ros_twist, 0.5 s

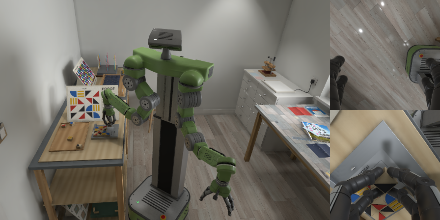R 82 -451 79, 1 -1 -100, 2 100 -1, 5, tips 19 -10 146, 18 11 146, -18 10 146, -18 -10 146. L 346 533 140, 0 0 -100, 0 -100 0, 126, tips 18 74 147, 18 -74 147, -18 -74 147, -18 74 147. Base. Camera 1140 672 1094, -74 -44 -50, -53 84 5

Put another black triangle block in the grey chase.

right_twist: {linear: {x: -0.019, y: 0.026, z: 0.000}, angular: {x: -0.01, y: -0.01, z: -0.12}}
right_gripper: {position: 0.000}
right_thumb: {thumb_x: 0.000, thumb_y: -0.005, thumb_z: 0.002}
right_index: {index_x: 0.002, index_y: 0.008, index_z: 0.003}
right_middle: {middle_x: 0.002, middle_y: 0.010, middle_z: 0.004}
right_ring: {ring_x: 0.002, ring_y: -0.007, ring_z: 0.004}
left_twist: {linear: {x: 0.000, y: 0.000, z: 0.000}, angular: {x: 0.00, y: 0.00, z: 0.00}}
left_gripper: {position: 0.126}
left_thumb: {thumb_x: 0.000, thumb_y: 0.000, thumb_z: 0.000}
left_index: {index_x: 0.000, index_y: 0.000, index_z: 0.000}
left_middle: {middle_x: 0.000, middle_y: 0.000, middle_z: 0.000}
left_ring: {ring_x: 0.000, ring_y: 0.000, ring_z: 0.000}
cmd_vel: {linear: {x: 0.000, y: 0.000}, angular: {z: 0.000}}
